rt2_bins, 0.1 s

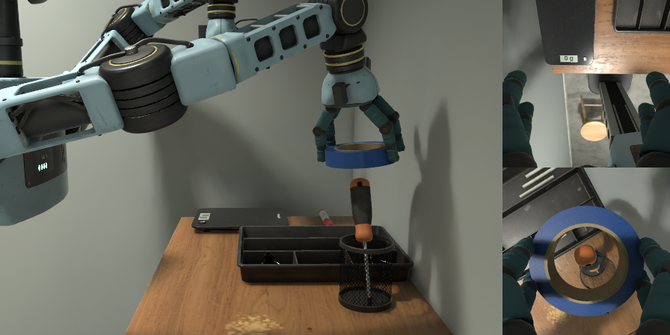R 649 -78 1131, 22 23 -95, 86 -50 8, 98, tips 19 -56 133, 19 58 132, -19 58 132, -19 -58 132. L 414 243 1229, 0 0 -100, 0 -100 0, 112, tips 19 66 131, 19 -66 131, -19 -66 131, -19 66 131. Camera 476 -940 1250, 0 99 -17, 100 0 -1

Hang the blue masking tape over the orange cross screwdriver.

0 129 128 123 128 128 128 65 128 128 128 128 128 128 128 128 128 128 128 128 128 128 128 128 128 128 0 128 128 128 128 128 128 128 128 128 128 128 128
